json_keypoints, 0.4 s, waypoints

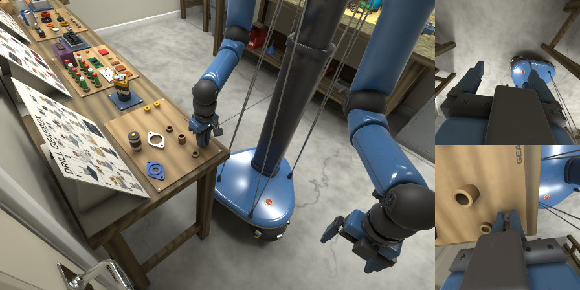R 368 -122 823, 0 1 -100, -99 17 0, 15. L 477 404 924, 0 0 -100, 0 -100 0, 94. Base. Camera 832 242 1484, -56 -36 -75, -61 79 7
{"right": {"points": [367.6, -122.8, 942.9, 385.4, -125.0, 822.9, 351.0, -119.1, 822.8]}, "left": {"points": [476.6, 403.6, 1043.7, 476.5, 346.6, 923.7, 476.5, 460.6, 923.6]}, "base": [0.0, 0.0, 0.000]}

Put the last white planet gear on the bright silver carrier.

{"right": {"points": [368.2, -151.6, 977.2, 381.6, -153.1, 857.2, 355.9, -148.6, 857.1]}, "left": {"points": [476.5, 403.6, 1043.7, 476.5, 346.6, 923.7, 476.5, 460.6, 923.7]}, "base": [0.0, -0.1, 0.000]}
